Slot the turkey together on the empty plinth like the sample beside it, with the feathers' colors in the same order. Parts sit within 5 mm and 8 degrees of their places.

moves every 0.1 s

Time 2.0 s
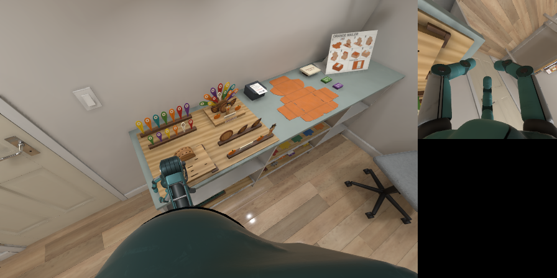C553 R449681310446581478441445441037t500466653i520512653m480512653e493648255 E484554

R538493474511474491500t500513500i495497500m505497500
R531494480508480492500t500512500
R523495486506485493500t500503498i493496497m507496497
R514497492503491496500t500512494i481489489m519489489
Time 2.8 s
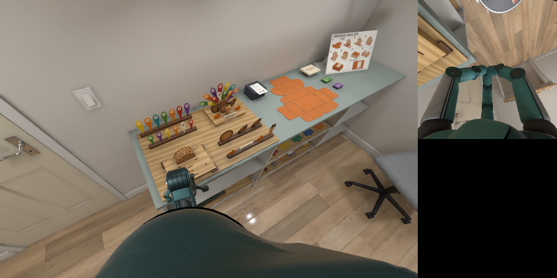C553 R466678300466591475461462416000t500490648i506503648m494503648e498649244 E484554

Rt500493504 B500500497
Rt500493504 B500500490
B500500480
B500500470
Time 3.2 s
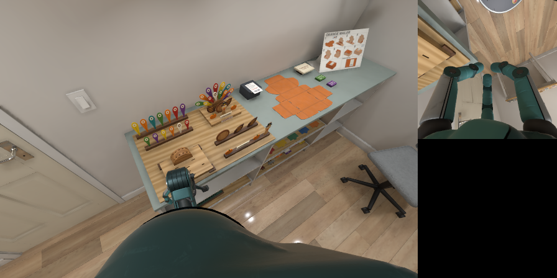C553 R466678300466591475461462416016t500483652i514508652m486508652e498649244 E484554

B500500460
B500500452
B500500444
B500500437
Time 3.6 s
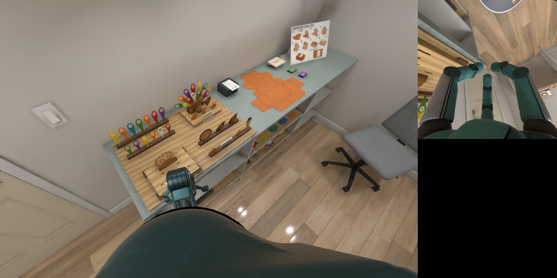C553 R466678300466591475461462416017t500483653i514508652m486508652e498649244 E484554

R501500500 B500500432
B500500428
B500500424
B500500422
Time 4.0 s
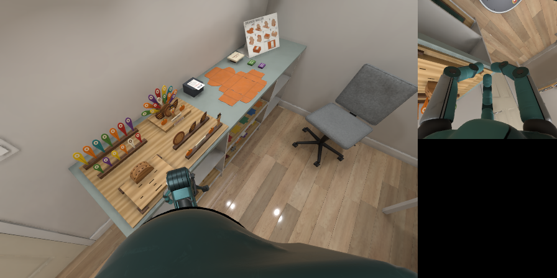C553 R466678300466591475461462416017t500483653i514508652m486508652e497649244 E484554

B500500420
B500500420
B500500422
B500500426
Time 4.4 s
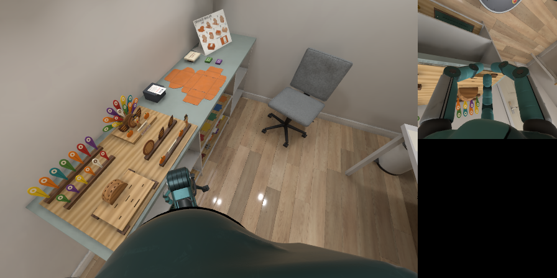C553 R466678300466591475461462416017t500483653i514508652m486508652e497649244 E484554

B500500429
B500500434
B500500441
B500500449
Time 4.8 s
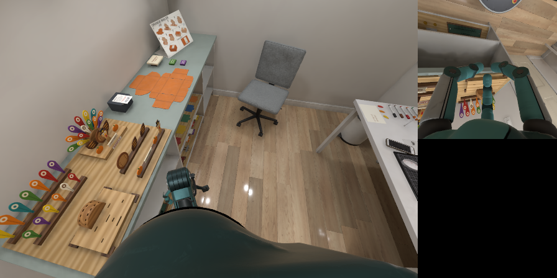C553 R466678300466591475461462416017t500483653i514508652m486508652e497649244 E484554

B500500456
B500500465
R499499500 B500500474
B500500485
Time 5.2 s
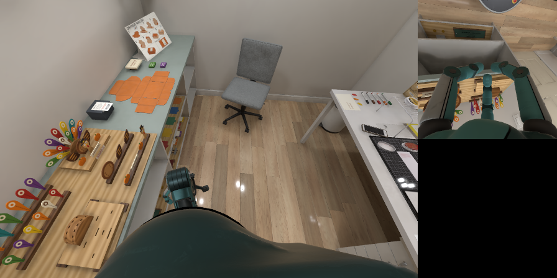C553 R466678300466591475461462416017t500483653i514508652m486508652e498649244 E484554

R499500500 B501500494
B506500499
B517500500
B529500500
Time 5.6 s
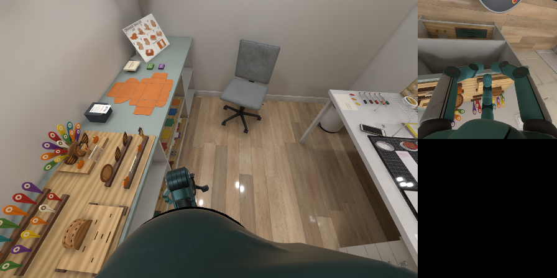C553 R466678301466591475461463416017t500483653i514508652m486508652e497649246 E484554

B541500500
B550500500
B557500500
B561500500
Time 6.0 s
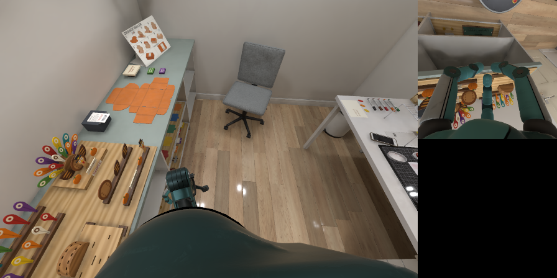C553 R466678300466591475461462416017t500483653i514508652m486508652e499649241 E484554

B563500500
B563500499
B560500499
B555500499
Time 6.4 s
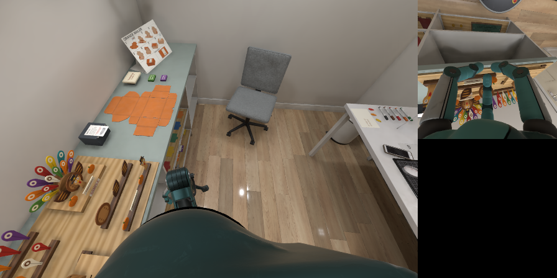C553 R466678300466591475461462416017t500483653i514508652m486508652e498649244 E484554

B548500500
B539500500
B528500500
B516500500
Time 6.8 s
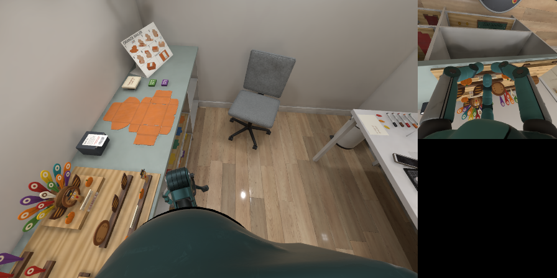C553 R466679300466591475461462416017t500483653i514508652m486508652e498649243 E484554

hold
hold
B500500500
B502500500
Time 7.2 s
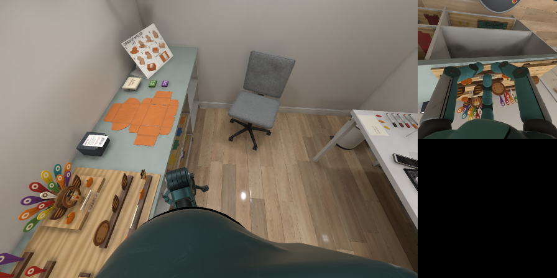C553 R466678301466591475461463416017t500483653i514508652m486508652e498649245 E484554

B504500500
B505500500
B506500500
B506500500
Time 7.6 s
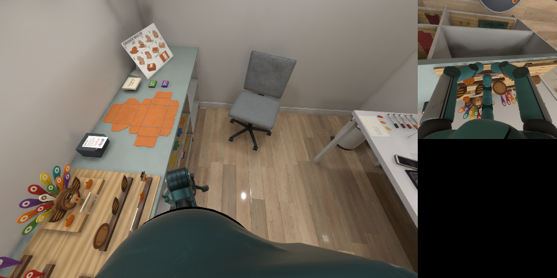C553 R466678300466591475461462416017t500483653i514508652m486508652e498649244 E484554

B506500500
B507500500
B508500500
B509500500
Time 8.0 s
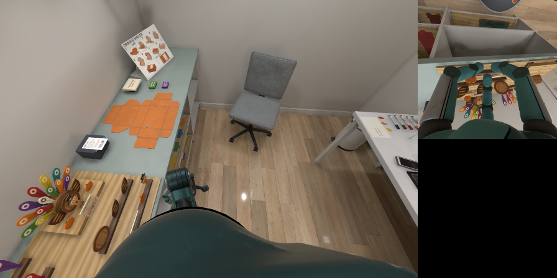C553 R466678301466591475461462416017t500483653i514508652m486508652e498649245 E484554

B509500499
B510500499
B510500500
B510500500
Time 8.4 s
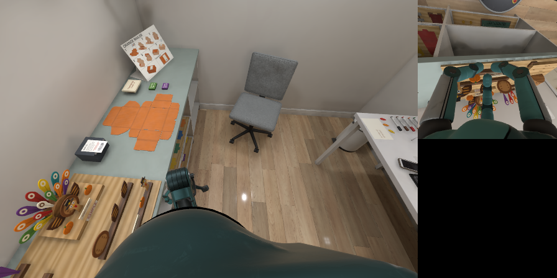C553 R466678300466591475461462416017t500483653i514508652m486508652e498649244 E484554

B510500500
B511500500
B511500500
B511500500
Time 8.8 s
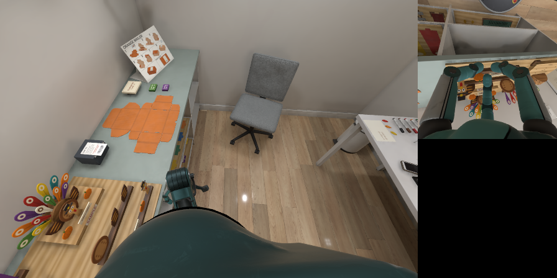C553 R466678300466591475461462416017t500483653i514508652m486508652e498649244 E484554

B510500500
B510500500
B510500500
B510500500
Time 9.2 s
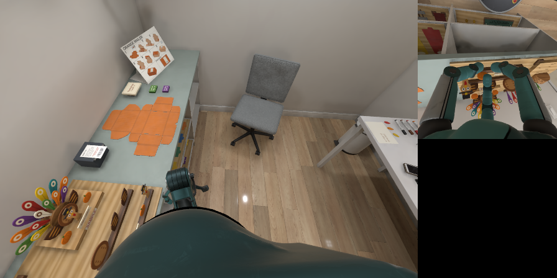C553 R466678300466591475461462416017t500483653i514508652m486508652e498649244 E484554

B509500500
B508500500
B508500500
B508500500
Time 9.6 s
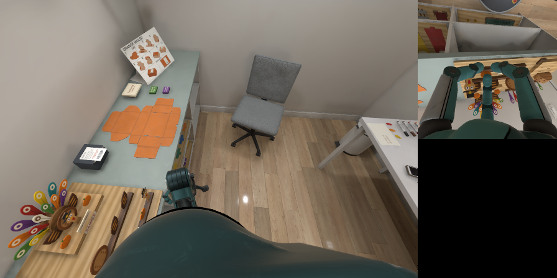C553 R466678300466591475461462416017t500483653i514508652m486508652e498649244 E484554

B507500500
B506500500
B505500500
B504500500
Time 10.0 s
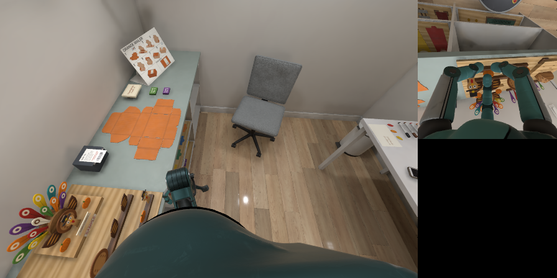C553 R466678300466591475461462416017t500483653i514508652m486508652e498649244 E484554

B504500500
hold
B502500500
hold
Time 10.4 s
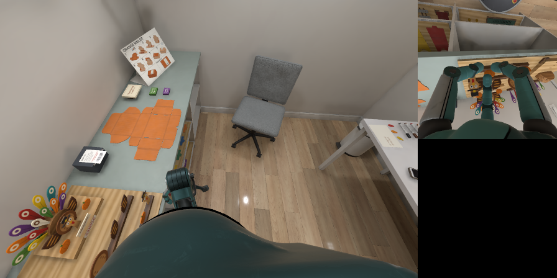C553 R466678300466591475461462416017t500483653i514508652m486508652e498649244 E484554

hold
hold
hold
hold
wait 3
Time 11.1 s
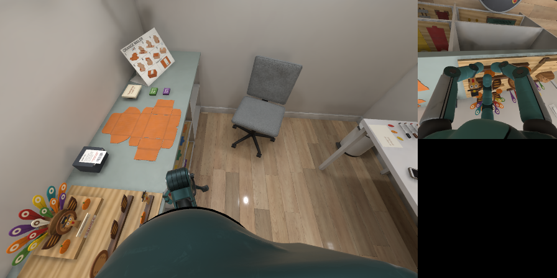C553 R466678300466591475461462416017t500483653i514508652m486508652e498649244 E484554

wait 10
E503500
E518500
E543500
E573500
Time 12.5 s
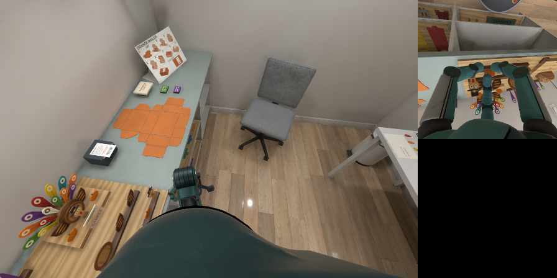C553 R471678303465591477455462419017t500483653i514508652m486508652e499649245 E488554

E603500
E629500
E647500
E657500
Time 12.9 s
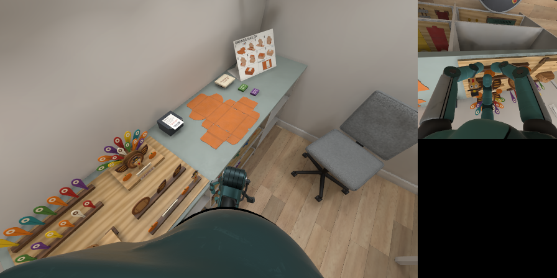C553 R516678308458591501417462458017t500483653i514508652m486508652e507649244 E522554

E659500
E652500
E638500
E615500
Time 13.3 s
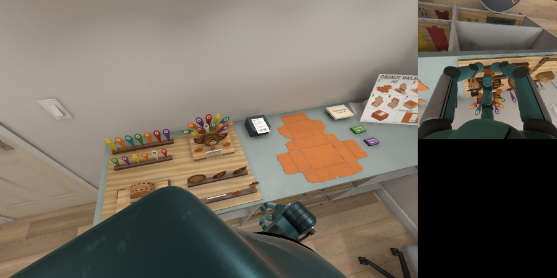C553 R559678284468591527409462517017t500483653i514508652m486508652e513649239 E559554

E586500
E553500
hold
hold
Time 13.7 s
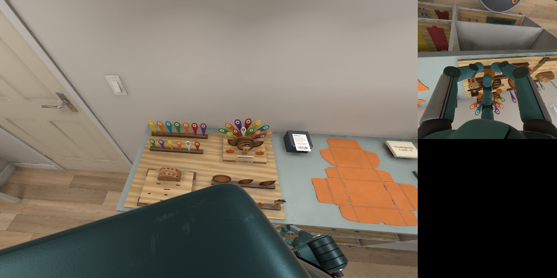C553 R570678269475591534416462538017t500483653i514508652m486508652e514649236 E573554

hold
hold
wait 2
R498494504500498500500
R496489511500496500500
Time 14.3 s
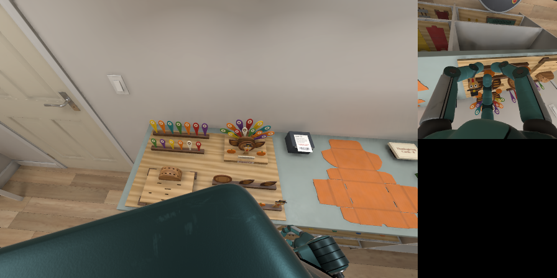C553 R570677269475591533415462538017t500483653i514508652m486508652e515649236 E573554

R491491521499492500500
R485496530499488500500
R477500539499484500500
R469503544499482499500
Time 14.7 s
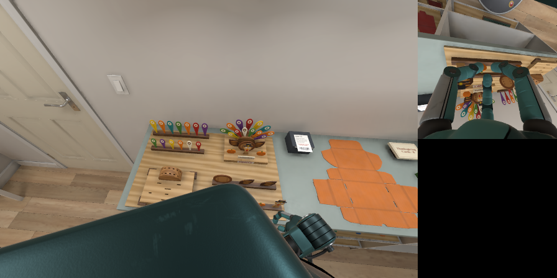C553 R563675281470591527410463523017t500483653i514508652m486508652e517649238 E573554

R461506545500480499500
R456508543500479499500
R452509538500479499500
R448510534500479499500
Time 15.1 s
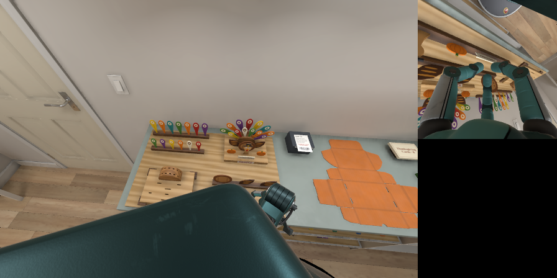C553 R544678299465593515406466495017t500483653i514508652m486508652e516649239 E573554

R445511528500479499500
R444512523500479499500
R448513516501481499500
R455514510501485499500
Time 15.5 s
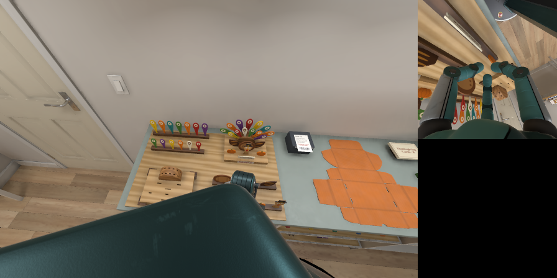C553 R522683308465594504411468469017t500483653i514508652m486508652e515649240 E573554

R467517505501489500500
R478519502501492500500
R490520501
R497520500
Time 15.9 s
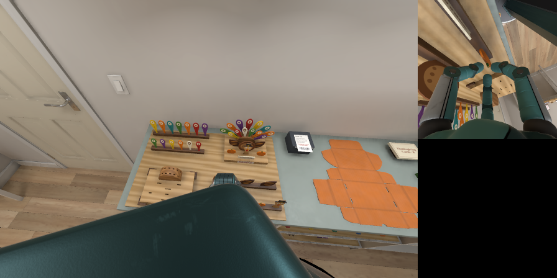C553 R509690310466594500416470455017t500483653i514508652m486508652e514649238 E573554

R500517500
R500512500
R500506500
hold
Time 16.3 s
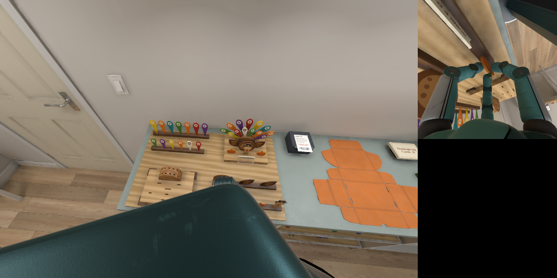C553 R509697310466594500416469455017t500483653i514508652m486508652e514649237 E573554

hold
R501501500t500503500i498499500m502499500
Rt500505500i496498500m504498500
R500501500t500505500
Rt500505500i496497500m504497500
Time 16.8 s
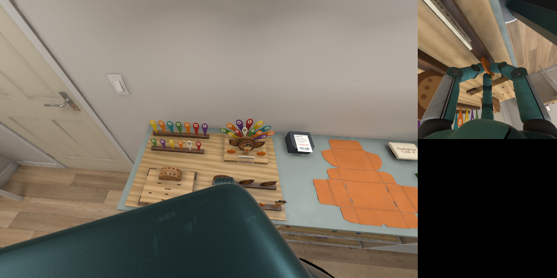C553 R509698310466594500416469455012t500486653i512507653m488507653e514649237 E573554

R500498500t500505500i496497500m504497500
R500495500t500503500i500500499m505497500
R500492500t500500499i500500499m505497499
R500489500t500502499i497498499m502499499
